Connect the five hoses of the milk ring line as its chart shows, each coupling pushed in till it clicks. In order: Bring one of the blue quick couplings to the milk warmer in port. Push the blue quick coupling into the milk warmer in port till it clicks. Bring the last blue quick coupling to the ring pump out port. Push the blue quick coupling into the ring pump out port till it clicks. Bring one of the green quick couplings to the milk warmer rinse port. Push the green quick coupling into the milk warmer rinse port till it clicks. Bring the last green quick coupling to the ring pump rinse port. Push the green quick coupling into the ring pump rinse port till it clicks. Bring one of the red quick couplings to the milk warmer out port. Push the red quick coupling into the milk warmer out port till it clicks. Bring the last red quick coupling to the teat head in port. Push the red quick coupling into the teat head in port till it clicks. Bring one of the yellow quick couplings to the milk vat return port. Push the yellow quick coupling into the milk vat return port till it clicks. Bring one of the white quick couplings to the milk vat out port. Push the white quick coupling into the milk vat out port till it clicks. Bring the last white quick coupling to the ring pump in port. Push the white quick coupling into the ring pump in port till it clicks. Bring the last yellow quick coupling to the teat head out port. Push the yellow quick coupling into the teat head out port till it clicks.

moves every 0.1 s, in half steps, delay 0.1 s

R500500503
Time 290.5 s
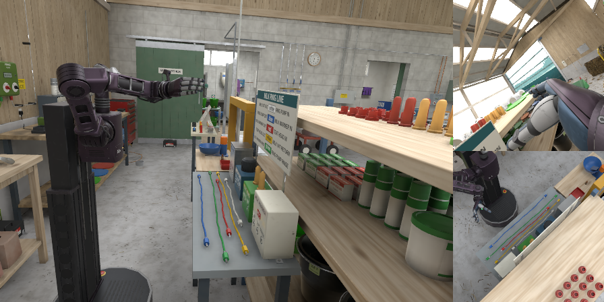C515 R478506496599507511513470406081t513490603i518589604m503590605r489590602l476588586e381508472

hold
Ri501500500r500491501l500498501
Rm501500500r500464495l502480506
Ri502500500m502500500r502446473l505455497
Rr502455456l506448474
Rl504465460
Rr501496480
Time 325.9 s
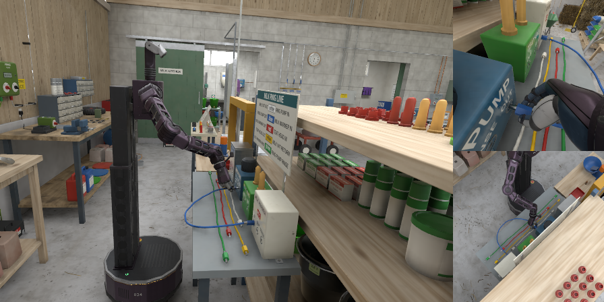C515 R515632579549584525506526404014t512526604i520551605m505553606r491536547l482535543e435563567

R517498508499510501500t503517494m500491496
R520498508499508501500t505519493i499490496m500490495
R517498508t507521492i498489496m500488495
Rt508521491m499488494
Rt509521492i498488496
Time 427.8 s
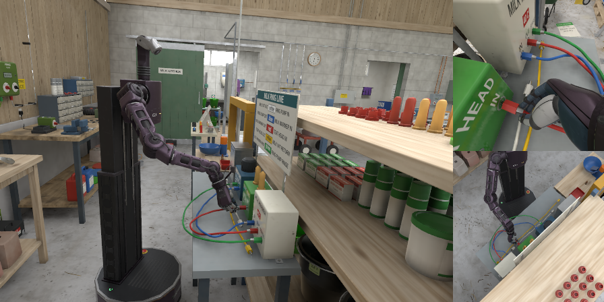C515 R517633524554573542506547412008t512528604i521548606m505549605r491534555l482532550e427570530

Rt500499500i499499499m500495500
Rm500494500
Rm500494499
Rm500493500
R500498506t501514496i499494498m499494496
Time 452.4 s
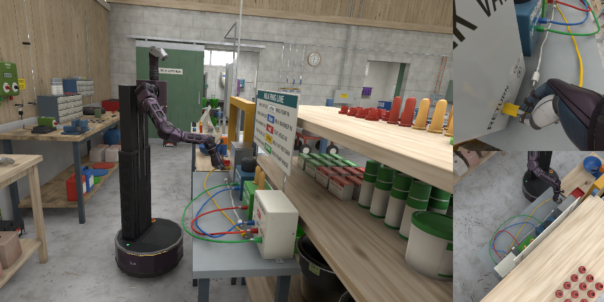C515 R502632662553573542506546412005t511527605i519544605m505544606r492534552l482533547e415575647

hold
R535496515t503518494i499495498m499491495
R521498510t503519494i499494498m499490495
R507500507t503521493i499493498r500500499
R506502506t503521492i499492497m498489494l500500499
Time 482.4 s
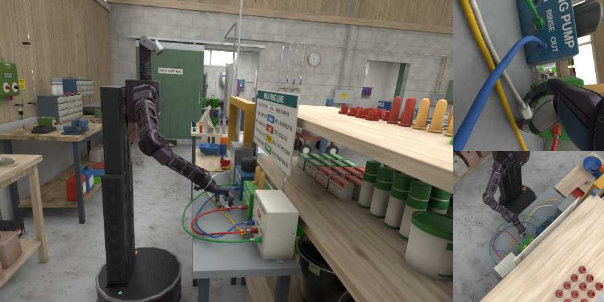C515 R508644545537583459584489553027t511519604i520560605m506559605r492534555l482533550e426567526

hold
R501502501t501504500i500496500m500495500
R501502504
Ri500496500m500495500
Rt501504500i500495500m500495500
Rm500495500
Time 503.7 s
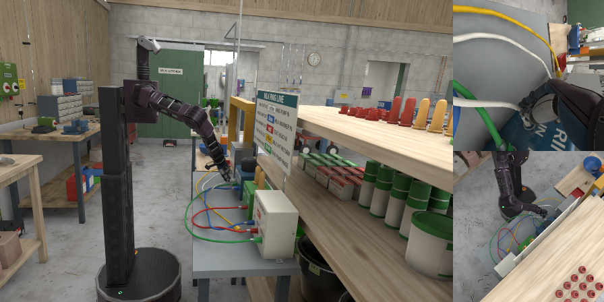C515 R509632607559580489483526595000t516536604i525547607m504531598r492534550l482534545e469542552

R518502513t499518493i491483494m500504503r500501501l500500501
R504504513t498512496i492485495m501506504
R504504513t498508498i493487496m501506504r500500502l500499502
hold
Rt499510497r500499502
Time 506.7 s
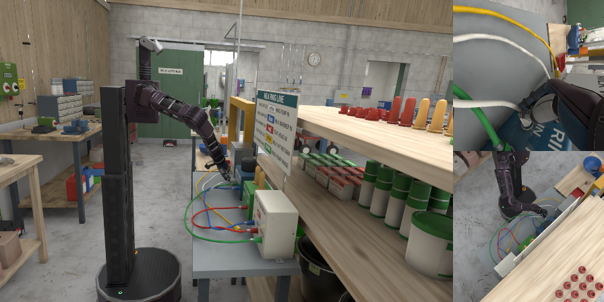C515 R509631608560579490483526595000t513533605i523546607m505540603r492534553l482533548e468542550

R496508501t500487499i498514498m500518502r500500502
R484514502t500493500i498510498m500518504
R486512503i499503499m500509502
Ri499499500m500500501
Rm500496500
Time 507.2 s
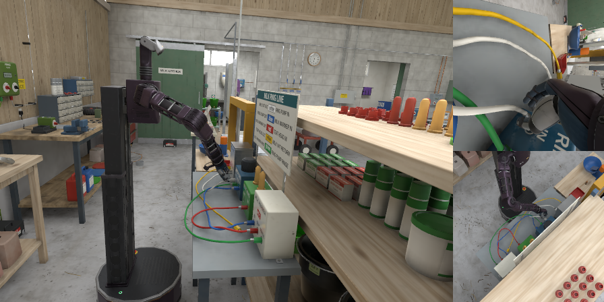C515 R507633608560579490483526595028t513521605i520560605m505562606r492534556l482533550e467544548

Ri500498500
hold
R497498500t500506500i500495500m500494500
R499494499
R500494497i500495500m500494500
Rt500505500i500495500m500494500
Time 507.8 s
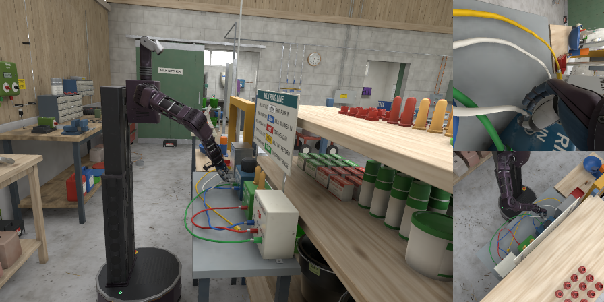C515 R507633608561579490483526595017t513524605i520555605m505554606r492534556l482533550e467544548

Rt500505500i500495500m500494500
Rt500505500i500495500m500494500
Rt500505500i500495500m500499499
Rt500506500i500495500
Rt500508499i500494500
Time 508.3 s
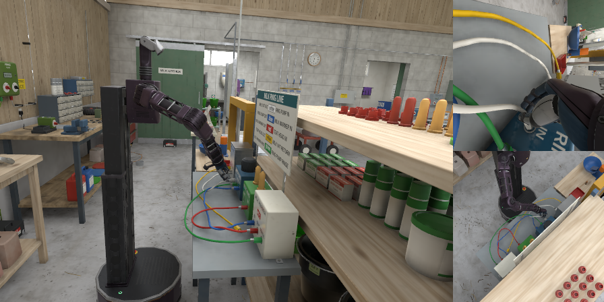C515 R507632608561579490483526595007t513529605i520547606m505549606r492534556l482533550e467544548

Rt500503499i500494499
R500500506i500492498
R502500510t502528489i496487495m499490496r500500499l500500499
R509500508t506546472i493479489m499481489r500500497l500500498
R514500506t510556452i490473481m498475482
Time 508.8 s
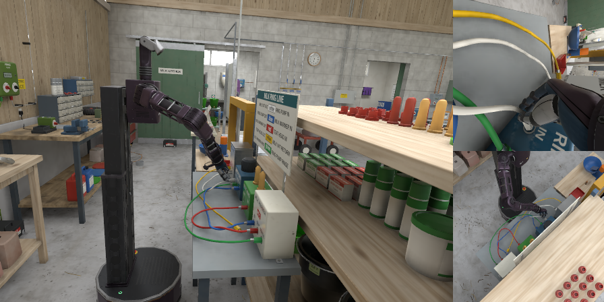C515 R507632608561579489483526595004t514528606i521543606m505547605r492534556l482533550e467544548

R523498505i491471480m499477483l501500498
R531498505r500500498l501500498
R538500504t509553453i490470481r500500498
R545500502r500500498l500500498
R547502501t508551457i490471482m499478484r500500498l500500498
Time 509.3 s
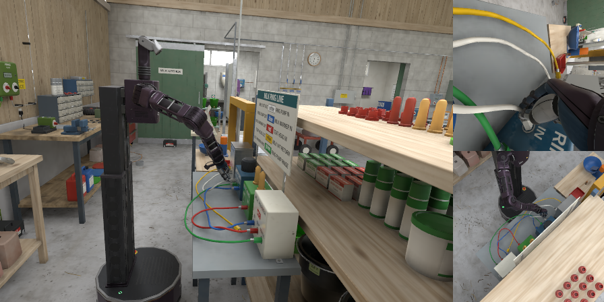C515 R508632609560579490482526595001t515531605i522545606m505545604r492534552l483533547e469543551

R551500500t507550460i490472483m499479486r499500498
Rt506547466i491474486m499481488r499500498l500500498
R548504500499500496500t504544471i492477488m499483490r500501498l500501499
Rt503540476i492479489m499486492r500501499
R547504498t502535481i493481491m499488494r500502500
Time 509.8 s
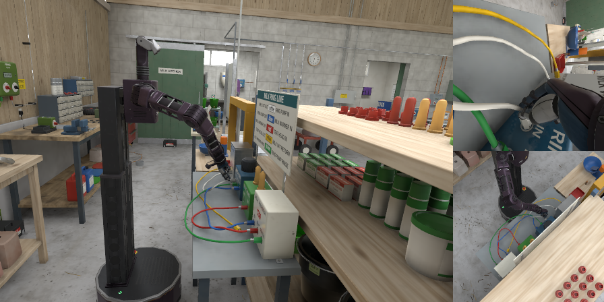C515 R509631609559580490481525595001t515532605i522546606m505545604r492534549l482534544e470541553

R545506497t501531486i494484493m499490496l500500501
Rt499525490i494486495m498493498r500500501
R542510497t498520493i495488496m497495499r500500502l500500502
R545510500t497513496i497491497m499497501r500499502
hold
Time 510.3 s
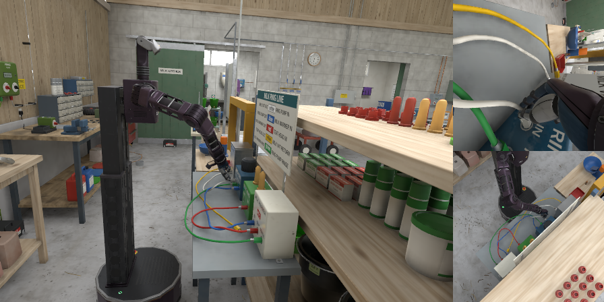C515 R509631609559580491481525595003t516531606i521547607m506547603r492535550l482534545e470541553

R541506501t497513496m499498501r500499502l500499502
R523506500
R506508503
R503508503r500500501
hold
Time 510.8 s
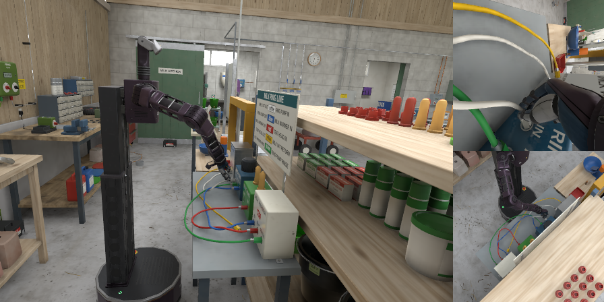C515 R509631609560579490482526595003t515530606i522546607m505546603r492534552l482533548e469542551

Rt499516495i497492497m500498501
Rt499517494i497491497m500497500
Rt499514496i497493498m500499501
R504504501t499512496i498494498m500500501
R499500501t498503498i499502499m500506502r500500501l501500501
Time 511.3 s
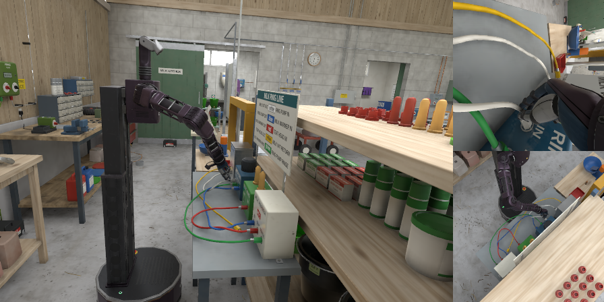C515 R509631609561579490482526595003t515530606i521546607m505545603r492534553l482533548e468543550

R499498501t499493498i499511499m500511501r500500502
R497498503t499489499i500513499m500512501l500500501
R489484503501502501500t499489499i499512499m500510501r500500502l500500502
R475460497503506500500t499493500i500506500m500505501
R467448482506516500500t500498500m500502500e476482451
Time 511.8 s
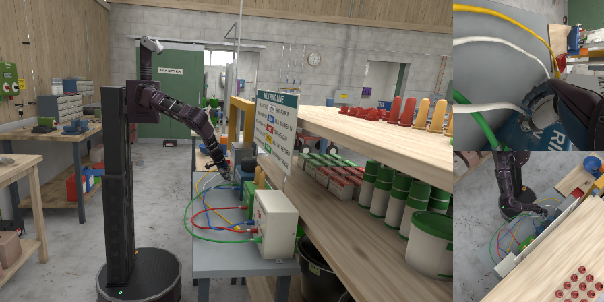C515 R508631609560579490482526595024t513521605i520557605m505558605r492534555l482533549e468542549

R466456461510526498500e457494432
R470470442513534498500
R473480431514538500500
R481486422514538500500
R492492411514538500500
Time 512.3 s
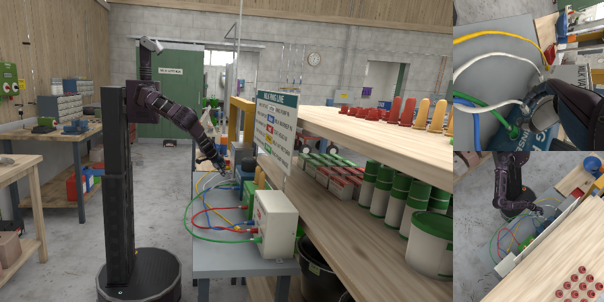C515 R501621598558580483504517598028t513519605i520560606m505560605r492534556l482533550e457542533

R502496398514538500500
R509498391514538500500
R513500387514536500500
R516502384513536501500
R517502385513536501500
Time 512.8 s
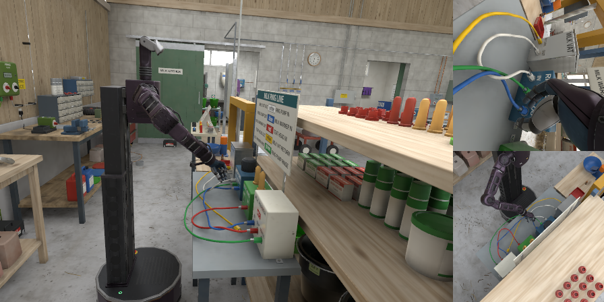C515 R501620572551583476536505593028t513519605i520560606m505560605r492534556l482533550e439541519

R517500385513538498500
R517500382513538498500
R517500382514538500500
R516500384514536500500
R516500387513536501500
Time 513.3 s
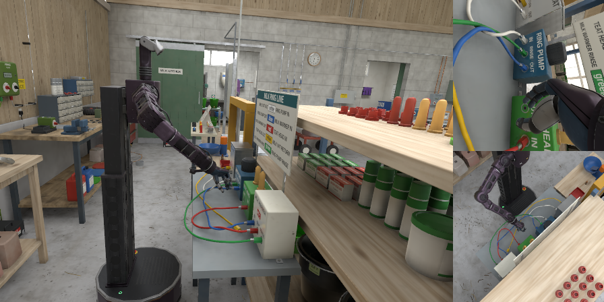C515 R505621542542586471564495577028t513519605i520560606m505560605r492534556l482533550e429540514

R515500394511534500500
R515498411508530500500
R508500441506520500500
R505498472
hold
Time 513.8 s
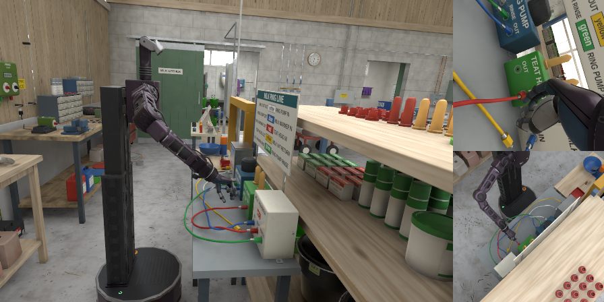C515 R509621518534589470581489557028t513519605i520560606m505560605r492534556l482533550e426540513

hold
hold
B500496500
B500487500
B500476499
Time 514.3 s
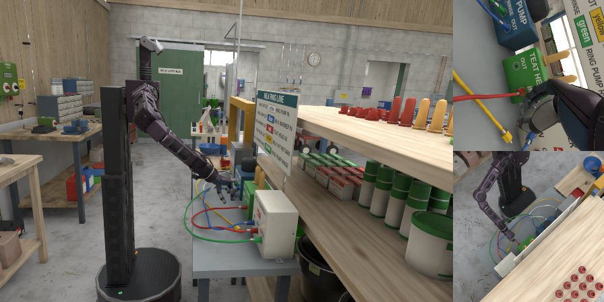C515 R509621517533589469582489557028t513519605i520560606m505560605r492534556l482533550e426541512

B500473499
B500479499
hold
hold
hold
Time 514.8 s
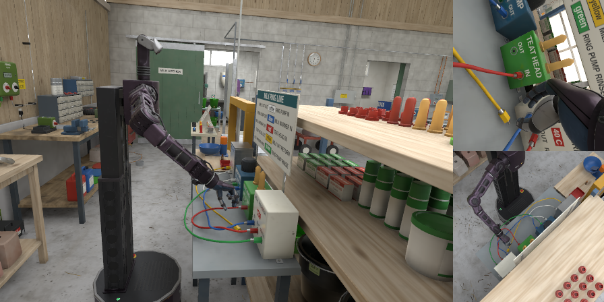C515 R510622505533589470582489556028t513519605i520560606m505560605r492534556l482533550e427541502

hold
hold
hold
hold
hold
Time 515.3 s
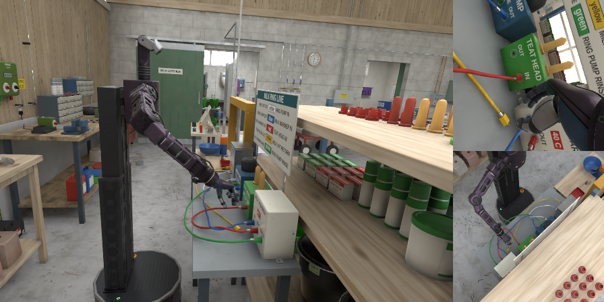C515 R510621506533589470582489556028t513519605i520560606m505560605r492534556l482533550e427541503

hold
hold
hold
R510528498494504497500
R518556496489508492500
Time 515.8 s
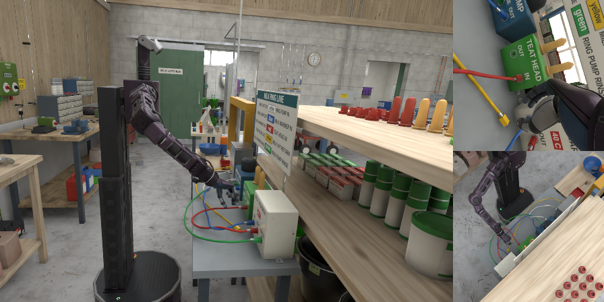C515 R510621506533589469582489556028t513519605i520560606m505560605r492534556l482533550e427541502

R521576493487510490500
R521576487487510490500
R521566484
R518556481494504497500
R517542483
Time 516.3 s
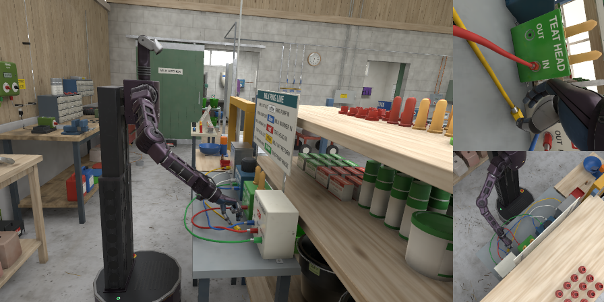C515 R516638503537584460585488552028t513519605i520560606m505560605r492534556l482533550e428561511

R513534487
R508520494
hold
hold
hold
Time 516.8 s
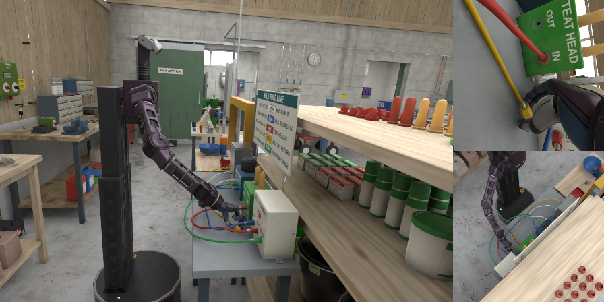C515 R518644500537583459585488552027t511520604i520559605m505560605r492534556l482533550e432568519

R501504501t502506500i500494500m500495500
R504504501
Rm500495500
R500504500t501505500i500493500m500495500
R499504499t501500500m500495500
Rt501501500i500498500m500499500
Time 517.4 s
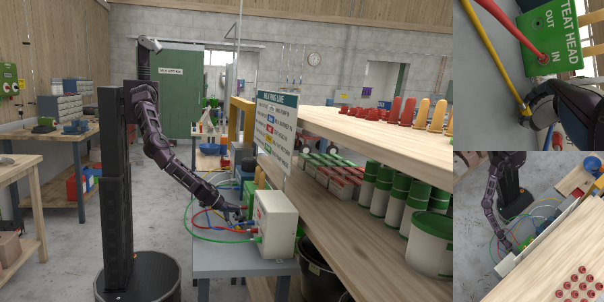C515 R519643501537583459585488552018t512525605i520556606m505554605r492534556l482533550e433568519

Rt501514495i499492497m500495497r500500499l500500499
Rt503527489i498487494m500490494r500500497l500500498
R499502499t504533483i498482492m499485492
R496496501t504530485l501500498
R485476516499496501500t503529486r500500498l501500498
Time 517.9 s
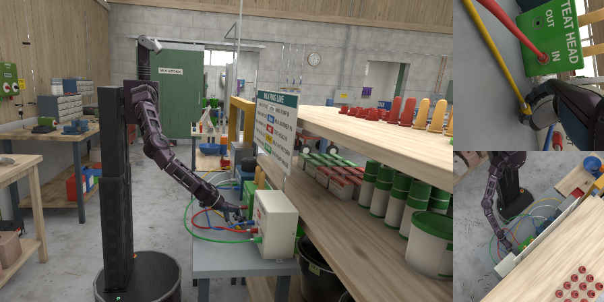C515 R519644501537583459585488552013t513528604i519554605m505553605r492534553l482533549e433568519

R476454530497490500500t502525489i498485495r500500498
R471428527496478501500t501519492i498488496m501488495r500500498l500500498
R472416514494466500500t502521491r500500498l500500498
R479432507494460500500t502524489i498486495m501486494r500500498
R487460507496458501500t503528487i498485494m500485493r500500498l500500498
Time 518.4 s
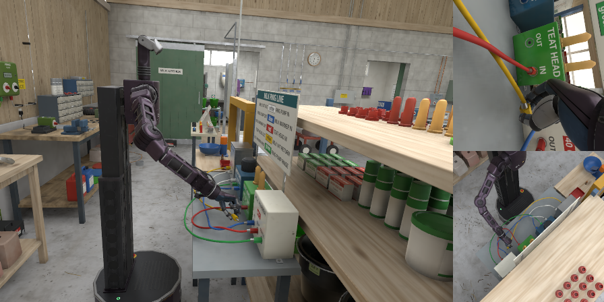C515 R514632505542582462577490563013t513528604i520553605m504553605r492534551l482533546e426556508

R493482507496458501500t503529486i498484494m500484493r500500498
R494490506494458500500r500501498l500501498
R493494507496458499500
R493494507496460499500
R494496509494460500500
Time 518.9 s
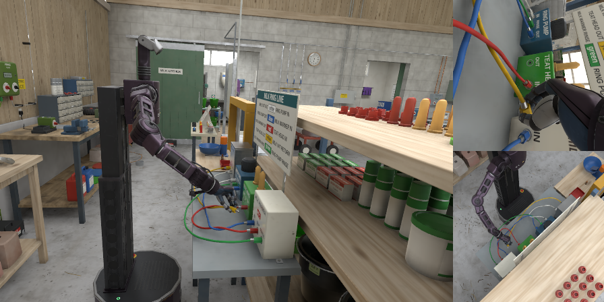C515 R512626506554581475550493586012t513528604i520553605m505553605r492534548l482534543e425552506

R496496510494460500500m500484492r499501499l500501499
R495496520496460501500
R495496534496462501500
R495494565496468501500
R497494598497476500500
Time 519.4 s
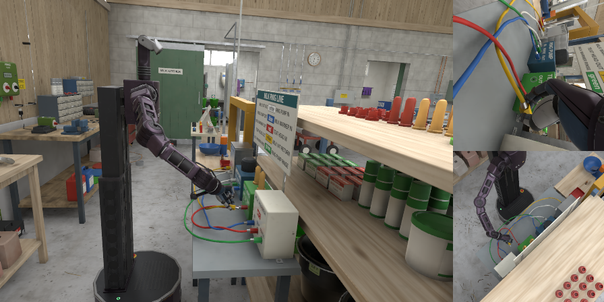C515 R511625510559580491518497598012t513528604i520553605m506553605r491535547l482535542e430554508

R495494616497480500500
R495500622497482500500
R498516610
R505532598500496500500
R520538565
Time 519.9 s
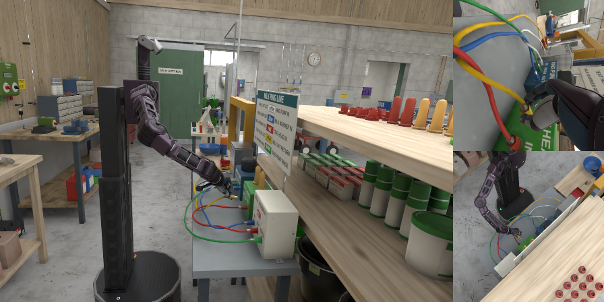C515 R511626537560580499502500600012t509528603i520551605m507554605r491535547l482535542e431553508

R530534535t508529486i497487495r500501500
R524520513
Rt510529486m497482491
R501498501500500500500
hold
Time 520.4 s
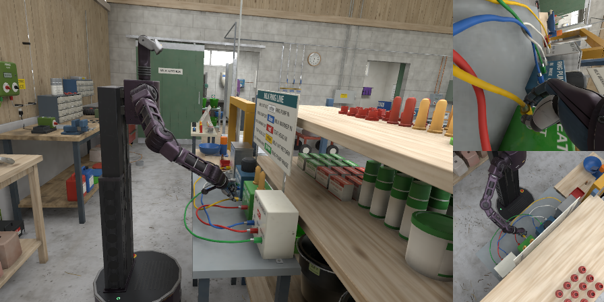C515 R515633545560580499501500600012t508528603i520551605m506554605r491536547l482535542e436560515

R499498501
Rt508530485m503484492
hold
R501500501500494497500
R504500501500486494500
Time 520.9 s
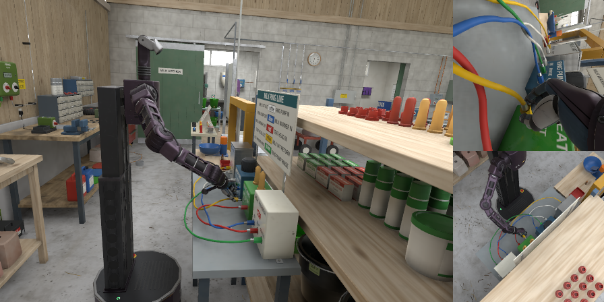C515 R515633545560580500501500600012t512528604i519551605m503553604r491536547l482535542e436560515

R507500501500486494500
R509500503
R510500504500498500500
R513500504
R516498504t505530485i498486494m501485493
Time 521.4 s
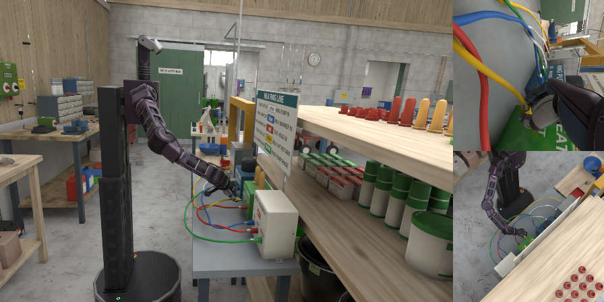C515 R517633545562578505493500600012t512528604i519551605m503553604r491536547l482535542e438562517

R518498504500498500500
R518498504500496500500
R520500503
R517500503500498500500
hold
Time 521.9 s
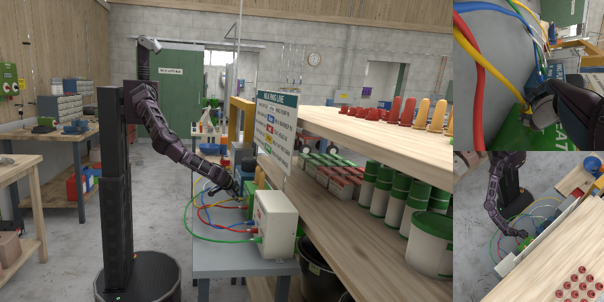C515 R520633546562578507490499599012t513528604i519551605m504553604r491536547l482535542e442563520

hold
Rt503529486
hold
R507502501499502499500t502521491i499491496m500489495
R504500501t500507498i500497499m500497499
R499500501499500501500t500499500i500501500m500501500
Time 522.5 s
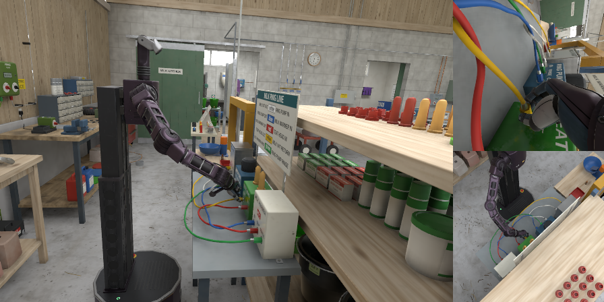C515 R521633546562578507489500599012t513528604i520551605m504553604r491536547l482535542e443563521

R483498500499496504500t500497500i499503500m500503500
R469498500500490506500t500497500i499504500m500505500
R460498498499490507500
R466498497499490504500m500500501
R479498499499494504500t501498499m500499500r500499501l500500501
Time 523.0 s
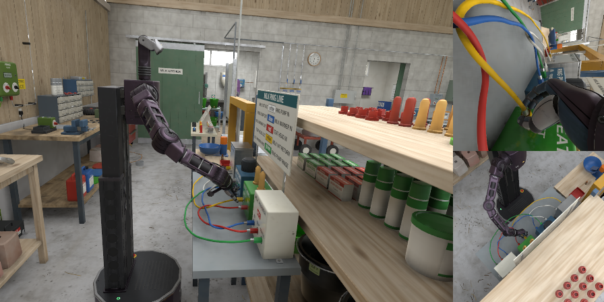C515 R517633545559580510484500599020t513523604i519555605m504557604r491536547l482535542e441562518

Rt500498500i500501500m500499500l500499503
Ri501502500m501500500r500498505l500498505
Rm501501501r500499504l500499503
Rr500499507l501499505
R501498501t500504500i500497500m500496500
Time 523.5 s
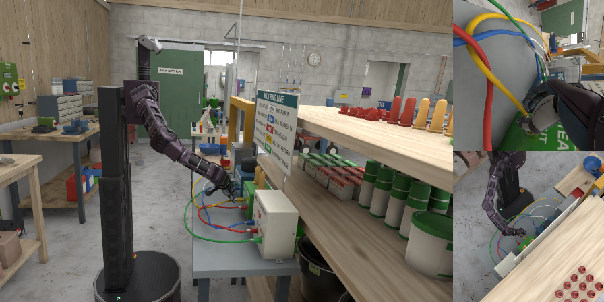C515 R514633545557581511482500598023t513521604i520557605m505557605r492534551l481533546e440561517

R504498501500500497500m500495500
Rm500495500
Rt500503500i500497500m500495500
R499498501i500497501m500495500
Rt500503501i500497501m500495500
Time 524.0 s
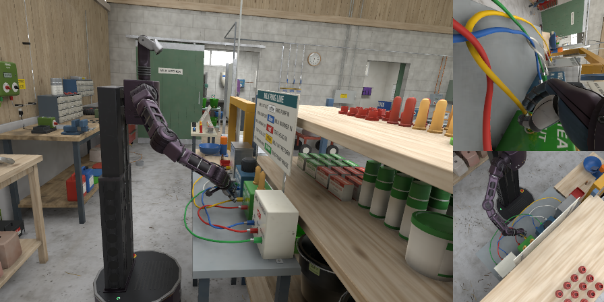C515 R515633545558581511482500598015t513525604i520554605m505552605r492534555l482533550e440561518

Ri500496500m500495500
Rt499504501i500494500m500499500
Rt499500500i500494500
R500498503i500494500
R501496504i500493499
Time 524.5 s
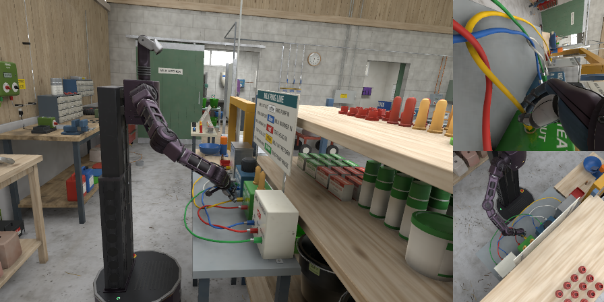C515 R515633545558581511482500598008t513527606i520547606m505548606r492534555l482533550e440561518

R504494504t500500499i500494498
R510494504i500494498
R514496506t501518495i497493497m500493497r500500499
R518498507t505538481i494485492m499483490r500500498l500500498
R523498505t508551463i491476485m498475483
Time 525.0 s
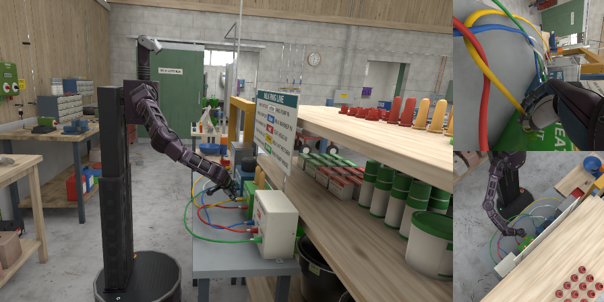C515 R516632545558581511482500598007t513525605i521542605m505548605r492534555l482533550e441561518

R530498504t509551458i491473482m497473480r500500497l501500498
R537496505l501500498
R541496507m497471479r500500498
R542496505500504497500i490472482r500500498l500500498
R538498504t508549459r500500498l500500498
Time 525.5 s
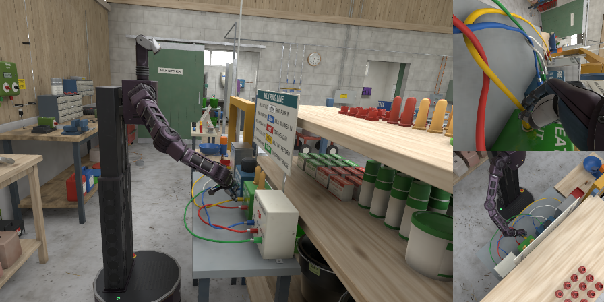C515 R518632546557581511481500598004t515530604i521543606m506549606r492534552l483533547e444562521

R531496503
R516496501i489470481m496470479r500500498l500501498
R503498500
R501498499
Rr500501499l500501499
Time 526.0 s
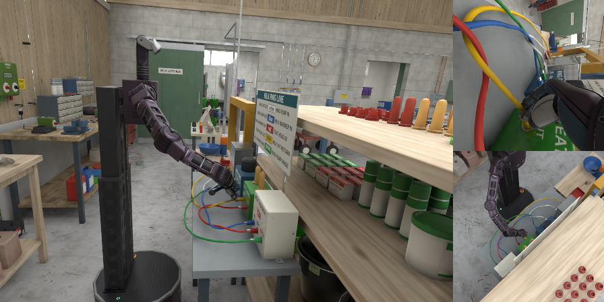C515 R518632546558581511481500598004t515530604i521543606m506549606r492534549l482534544e444562521

hold
hold
R504498501t508549460i490472482m497471479r500501499
R503498503t504538477i495484492m498483489r500500501l500500501
R501498501t500508496i499508500m500507498r500498503l501498503
R499494501t498479501i502527500m500522499r500500505l500499504
